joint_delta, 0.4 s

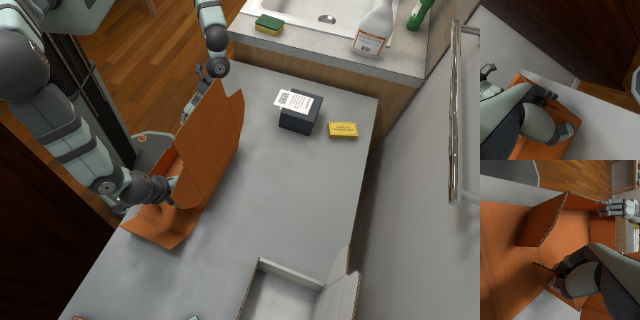R joints 117 51 -15 96 -24 -19 -148, 399 -422 53, 39 -20 -90, -4 97 -24, 0, tips 13 33 104, 18 44 105, 4 43 104, -11 41 102. L joints 75 -5 68 64 39 -28 -138, 372 -140 42, -4 -6 -100, 56 82 -7, 39, tips 12 -26 103, 13 -92 103, 1 -64 109, -11 -61 100. Torso joints 824. Base. Camera 593 -722 773, -7 53 -84, 99 13 0

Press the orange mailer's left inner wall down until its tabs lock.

R486512507508490533489500t503528485i498482491m500495498r502496498 L500498499496501496499499t500500500i499501500m501501500r500499500 B500500500
